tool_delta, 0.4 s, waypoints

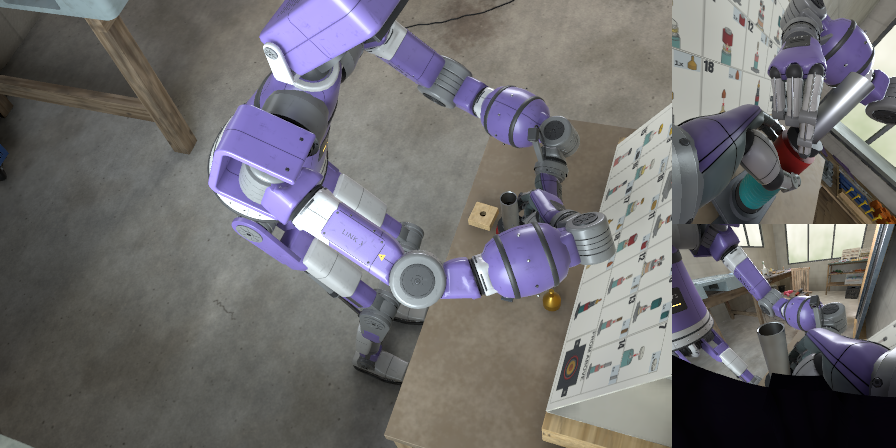R 22 1339 810, -63 77 11, 16 -2 99, 39, tips 15 10 124, 15 84 125, 7 44 74, -10 40 66. L 23 1390 814, -81 34 -47, -50 1 87, 54, tips 16 -13 124, 24 -82 125, 6 -81 126, -10 -43 55. Base. Camera 1527, -20 82 53, 97 23 0

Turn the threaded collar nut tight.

R498501502500500501500t500500500i500500500m500500500r500500500 L500500500500500500485t502476496i499511499m500510499r500500500 B500500500
